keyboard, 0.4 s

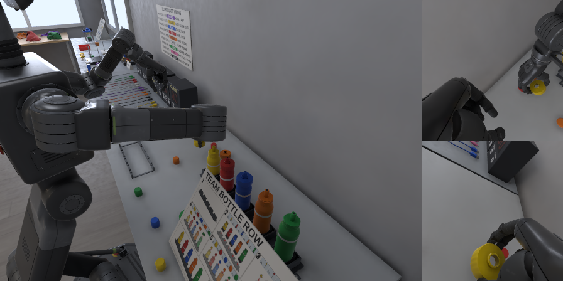R -62 627 934, 1 100 0, -7 0 100, 47, tips 15 16 124, 24 78 125, 6 78 125, -10 41 57, -22 41 52. L -226 382 977, 0 100 0, -95 0 -32, 8, tips 15 -30 125, 15 -63 126, 6 -43 75, -10 -40 66, -22 -39 59. Base. Camera 732, -1 56 83, 100 1 0

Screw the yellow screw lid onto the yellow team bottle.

R> d12 r25 s28 q26 x15 thumb 1 0 0 little 0 1 -1
